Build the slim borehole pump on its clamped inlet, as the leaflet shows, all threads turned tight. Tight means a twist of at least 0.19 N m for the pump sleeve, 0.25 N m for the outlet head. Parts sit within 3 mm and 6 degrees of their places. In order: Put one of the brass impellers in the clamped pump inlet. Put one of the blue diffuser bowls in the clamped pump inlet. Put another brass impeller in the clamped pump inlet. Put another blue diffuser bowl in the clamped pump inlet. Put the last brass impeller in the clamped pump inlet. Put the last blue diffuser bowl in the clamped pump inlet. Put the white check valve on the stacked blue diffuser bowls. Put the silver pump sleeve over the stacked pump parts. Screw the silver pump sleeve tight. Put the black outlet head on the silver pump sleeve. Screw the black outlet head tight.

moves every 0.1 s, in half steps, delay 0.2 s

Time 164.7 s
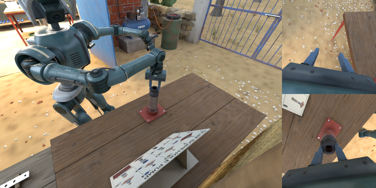C543 R518629396500600500403500523037e455580355 L531637519549586512523500403064e441593554

hold
hold
R497502500500520500500
R497502500500540500500
R497502500500548500500
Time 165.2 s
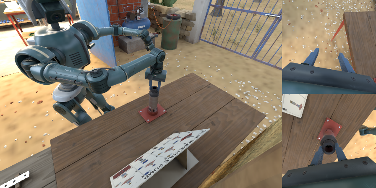C543 R518629396500600500403500526037e455580355 L531637519549586512523500403064e441593554

R497502500500546500500
R497502500499530501500
R497502500499512501500
hold
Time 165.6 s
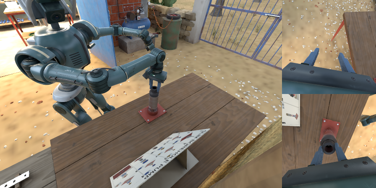C543 R518629396500600500416500554037e455581355 L531637519549586512523500403064e441593554

hold
R500500500500500500500
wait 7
R497500500500478500515
R497500500499452501500
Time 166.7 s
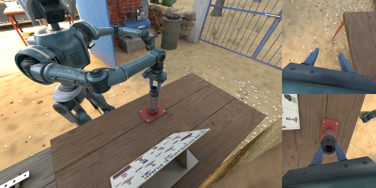C543 R518629396500600500418500558037e455581355 L531637519549586512523500403064e441593554

R496502501499422501500
R499500501500400500500
R497500500501390501500
R499500499501386501500
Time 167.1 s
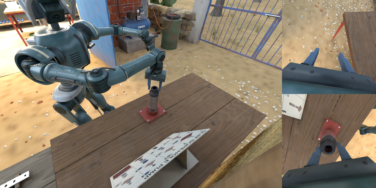C543 R518629396500600499402500520052e455580355 L531637519549586512523500403064e441593554

R499500499500386500500
R499500499500386500500
R499500499501388501500
R500500497501392501500
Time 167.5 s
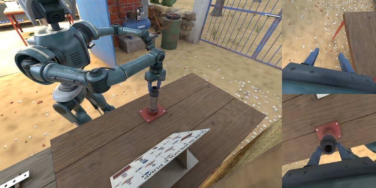C543 R517629396500600499419500441052e455580354 L531637519549586512523500403064e441593554

R500500497500410500500
R499500499500434500500
R500500500500464500500
hold
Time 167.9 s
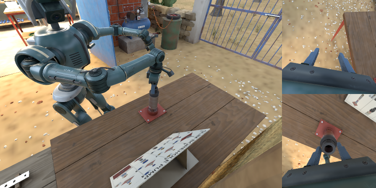C543 R517629395500600499478499403052e455580354 L531637519549586512523500403064e441593554

hold
hold
R500500500500522500477
R500500500500542500500
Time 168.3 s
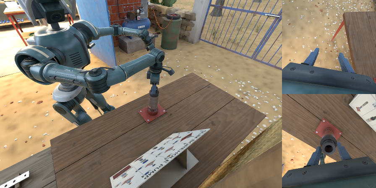C543 R517629395500600499488499401052e455579354 L531637519549586512523500403064e441593554

R500500500500550500500
R500500500500548500500
R500500500500532500500
R500500500497512500500
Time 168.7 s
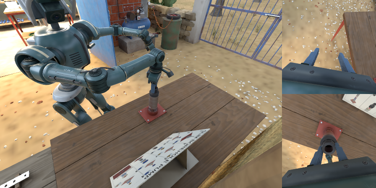C543 R517629396500600500461500408039e455580354 L531637519549586512523500403064e441593554

hold
hold
R500500500497516500500
R500500500497534500500
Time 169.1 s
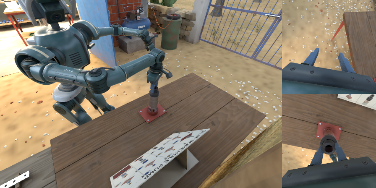C543 R517629396500600500451500413038e455580354 L531637519549586512523500403064e441593554

R500500500500550500500
R500500500500562500500
R500500500500568500500
R500500500499570499500
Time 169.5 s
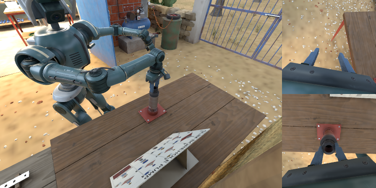C543 R517629396500600500430500429037e455580354 L531637519549586512523500403064e441593554

R500500500497570500500
R500500500500566500500
R499500499500544500500
hold
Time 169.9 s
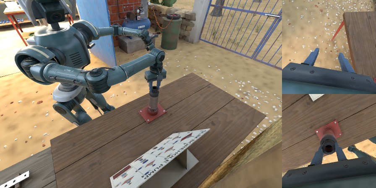C543 R518629396500600500405500470037e455580354 L531637519549586512523500403064e441593554

R499500499
hold
R499500499499504501517
hold
